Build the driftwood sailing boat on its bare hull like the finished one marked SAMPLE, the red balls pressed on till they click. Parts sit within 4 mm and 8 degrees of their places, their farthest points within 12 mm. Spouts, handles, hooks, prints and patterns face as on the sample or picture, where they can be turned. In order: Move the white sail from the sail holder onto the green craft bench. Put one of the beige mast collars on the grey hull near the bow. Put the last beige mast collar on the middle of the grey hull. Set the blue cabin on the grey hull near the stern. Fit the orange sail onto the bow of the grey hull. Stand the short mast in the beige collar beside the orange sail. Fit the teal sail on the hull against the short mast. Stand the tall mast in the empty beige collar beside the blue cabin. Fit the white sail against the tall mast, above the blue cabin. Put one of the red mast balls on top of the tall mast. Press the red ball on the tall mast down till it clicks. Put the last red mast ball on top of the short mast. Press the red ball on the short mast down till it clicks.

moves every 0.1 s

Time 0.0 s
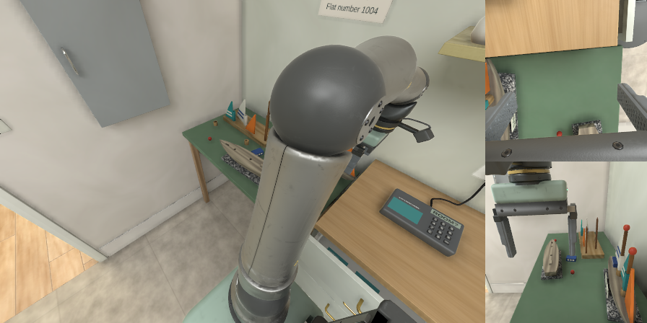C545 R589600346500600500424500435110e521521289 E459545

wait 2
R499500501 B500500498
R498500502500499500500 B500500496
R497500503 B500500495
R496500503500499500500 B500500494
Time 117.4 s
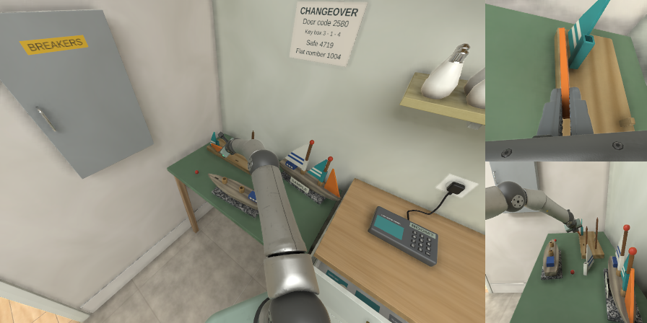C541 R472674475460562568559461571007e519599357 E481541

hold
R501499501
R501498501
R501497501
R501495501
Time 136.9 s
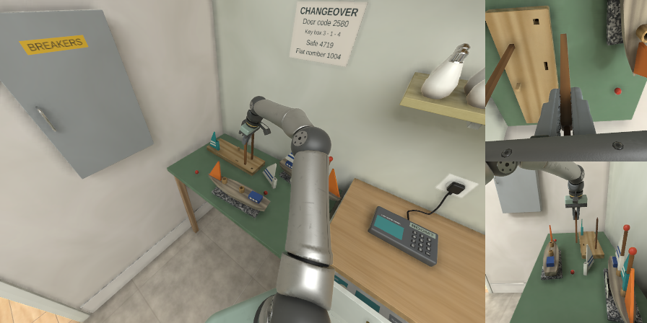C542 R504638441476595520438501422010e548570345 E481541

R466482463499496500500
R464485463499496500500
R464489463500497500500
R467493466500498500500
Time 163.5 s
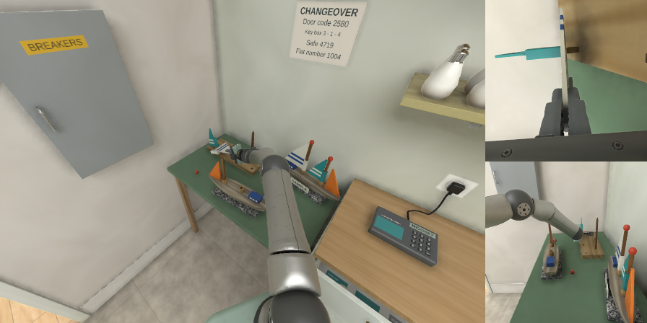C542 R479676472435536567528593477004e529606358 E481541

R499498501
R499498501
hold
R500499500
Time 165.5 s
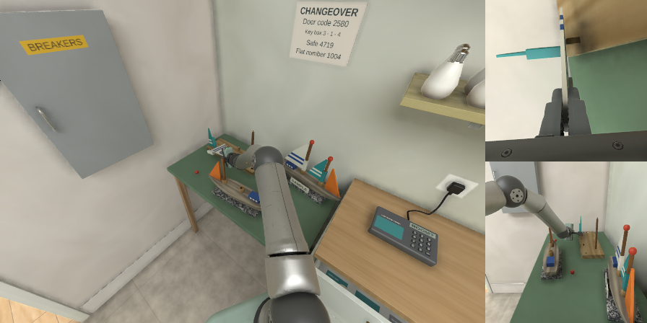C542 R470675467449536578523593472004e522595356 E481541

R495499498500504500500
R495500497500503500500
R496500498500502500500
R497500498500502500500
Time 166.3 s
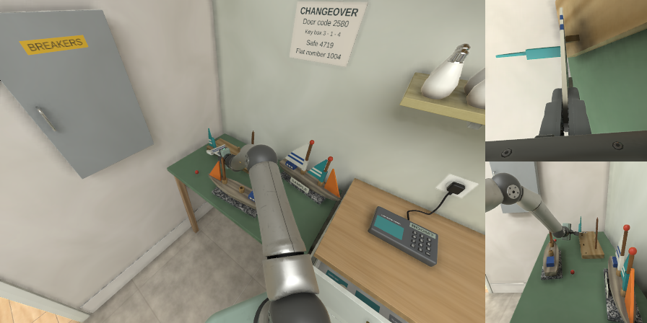C542 R468675466453536581521593470004e517593355 E481541

R500500500501500501500
R500502499
R500503499
R500503499502501500500
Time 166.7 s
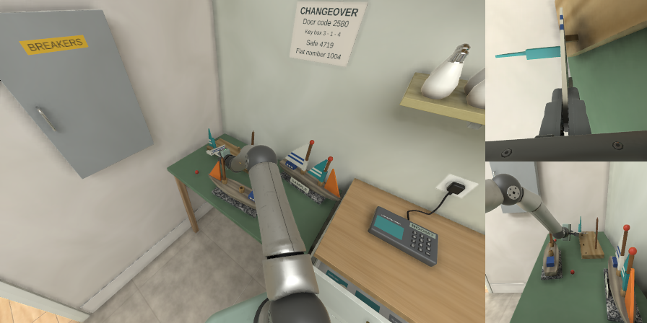C542 R468676466453535581520594471004e517594355 E481541

R500504499502501501500
R499505498
R500504499
R500505499
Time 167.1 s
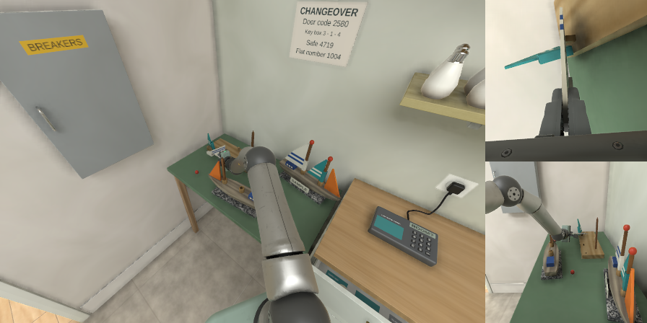C542 R468678465454533582519594473004e516595356 E481541

R500505499
R500504500499500499500
R500502500499500499500
R500502500499500499500
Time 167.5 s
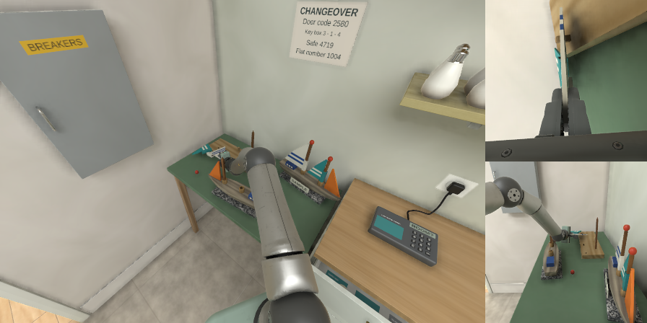C542 R468680465454535581520594471004e515596356 E481541

R500503500499500499500
R500503500499500499500
R500503500
R500502500499500500500
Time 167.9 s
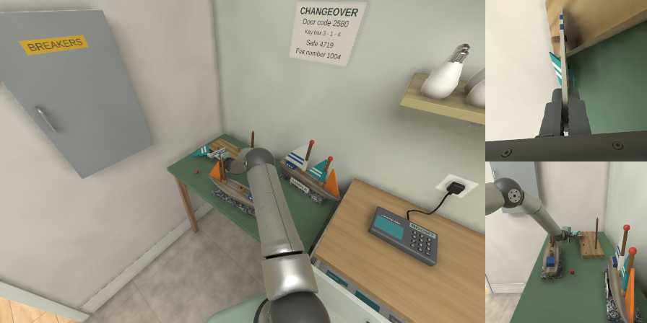C542 R468681465454537581522593470004e515596356 E481541

R500502500
hold
R500501500500500499500
hold
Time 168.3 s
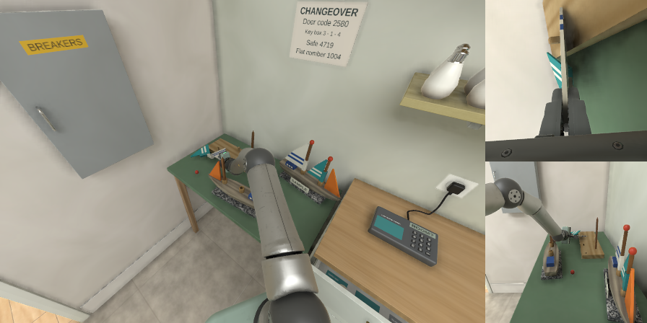C542 R468682465455538581522592469004e515597356 E481541

R499499500500500500500
hold
R501499500
R502494500500499499500
R504487499500497497500
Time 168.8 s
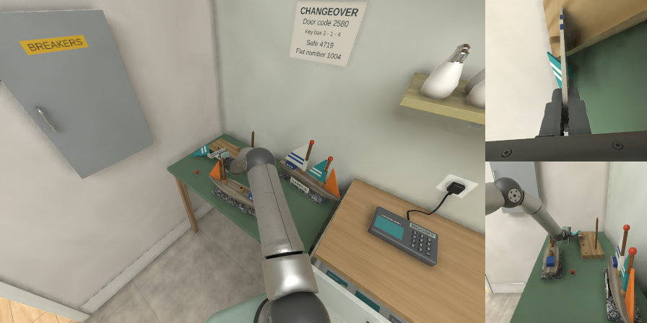C542 R468681465454539580523592469004e516596355 E481541

R507476496501492492500
R510467495502488487500
R510461494505484480500
R508461493508480474500e513467488
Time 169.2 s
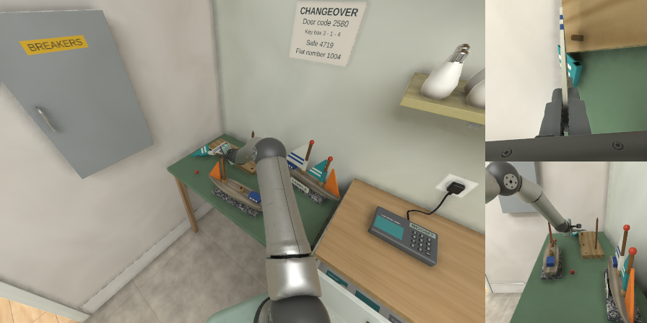C542 R471669463450544575541588475004e523583353 E481541

R505466493510478471500e502471488
R502472494512478470500e491476488
R499478496513478471500
R498482496513477472500
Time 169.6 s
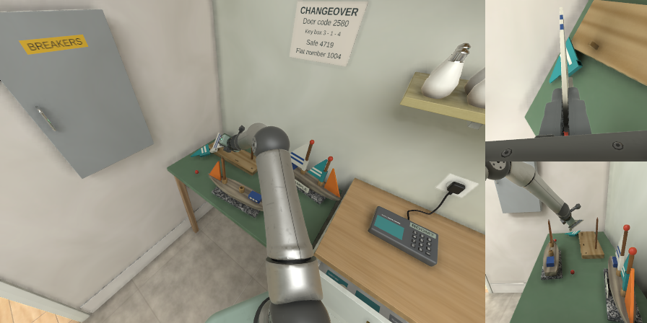C542 R473654460450557565581557513004e520572348 E481541

R498485497514477472500
R496488498515477473500
R494490499516476474500
R494492500516476474500
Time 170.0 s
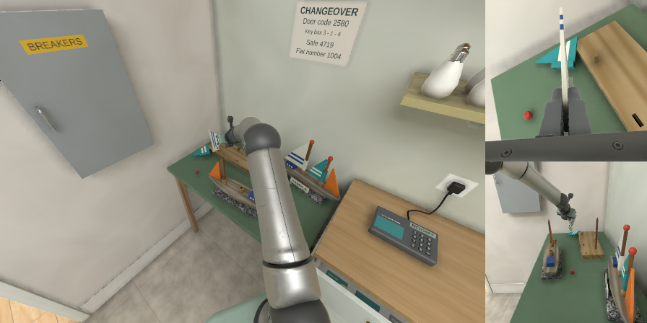C542 R472649459452563561586519548004e514569345 E481541

R494493501516476474500
R492494500516476474500
R492495501516476474500
R491496501516476474500
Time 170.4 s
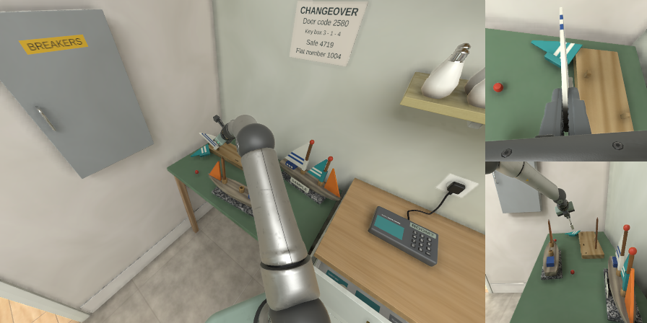C542 R468646459456567560560472575004e510568344 E481541

R491498501515475475500
R490498502515475475500
R489499502515475475500
R488499503515475475500
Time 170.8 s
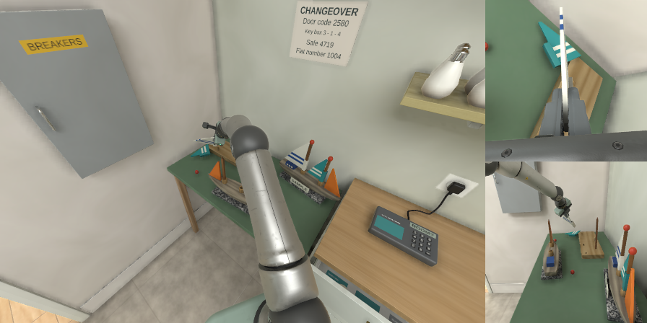C542 R464644460461570560504436577004e506570343 E481541

R488500503515475475500
R488500504516475475500
R486500505516475475500
R485500506516476475500
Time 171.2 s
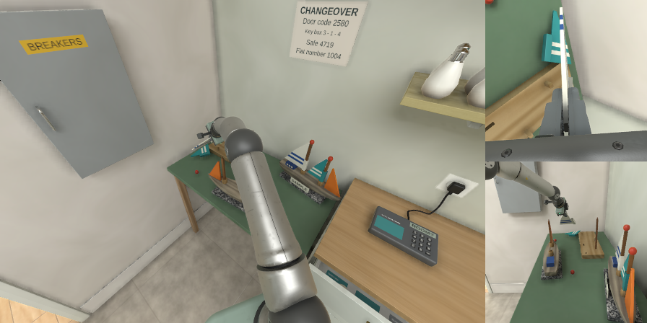C542 R459645462464570562456429555004e502573344 E481541

R483502508516477475500
R483502510517477475500
R480504512518478474500
R479504514519479474500
